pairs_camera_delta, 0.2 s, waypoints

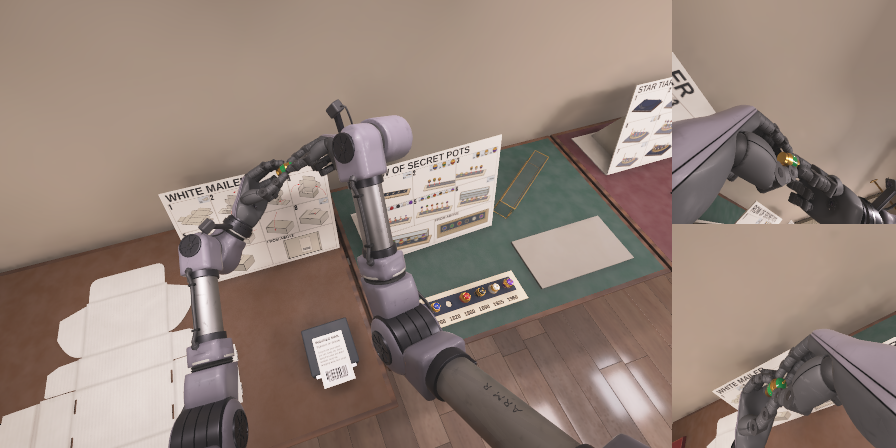R -90 -123 642, -87 40 30, 7 -50 86, 11, tips 15 34 124, 22 62 125, 5 60 125, -12 43 56, -28 40 51. L -116 -110 651, 86 -45 -22, 28 79 -54, 16, tips 16 -32 124, 22 -63 126, 5 -62 124, -12 -42 59, -27 -39 54. Base. Head -17 60. Camera 877, 0 -50 -87

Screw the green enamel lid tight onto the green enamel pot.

R: position x=+0 y=-1 z=+0 rotation rx=-8.0 ry=+3.7 rz=+2.5 grip=-11 thumb thumb_x=+2 thumb_y=+13 thumb_z=-4 index index_x=+0 index_y=-9 index_z=-3 middle middle_x=+0 middle_y=-7 middle_z=-3 ring ring_x=+0 ring_y=+0 ring_z=+0 little little_x=+0 little_y=+0 little_z=+0 | L: position x=+1 y=+0 z=+1 rotation rx=+6.0 ry=-2.5 rz=-1.4 grip=-15 thumb thumb_x=+0 thumb_y=-3 thumb_z=-1 index index_x=+0 index_y=+4 index_z=-1 middle middle_x=+0 middle_y=+0 middle_z=+0 ring ring_x=+0 ring_y=+0 ring_z=+0 little little_x=+0 little_y=+0 little_z=+0 | base forward=+0 left=+0 turn_left=+0.0
